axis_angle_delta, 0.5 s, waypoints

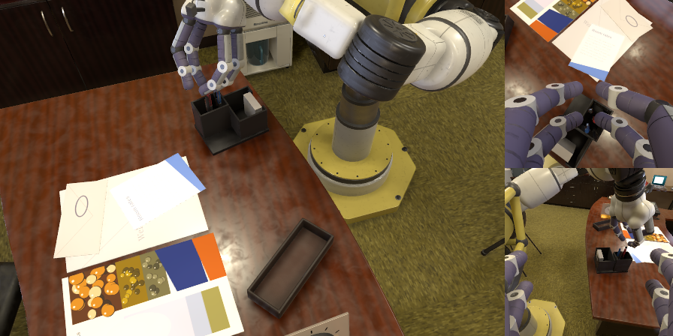R 397 -214 339, 19 89 -41, 98 -17 9, 202, tips 29 -117 235, 29 116 235, -29 116 235, -29 -116 235. L 664 80 209, 45 26 -85, 46 -89 -2, 20, tips 29 23 235, 29 -23 235, -29 -23 235, -29 23 235. Camera 996 908 1025, -29 -52 -80, -84 53 -5

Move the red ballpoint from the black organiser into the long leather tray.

right position: -0.1 -0.2 0.0; rotation: 0.93 -0.10 0.36 0.1; index: 0.0 0.0 0.0
left position: 0.1 -1.3 -1.0; rotation: -0.88 0.02 -0.48 2.0; gripper: 2.0; thumb: 0.0 0.0 0.0; index: 0.0 0.0 0.0; middle: 0.0 0.0 0.0; ring: 0.0 0.0 0.0
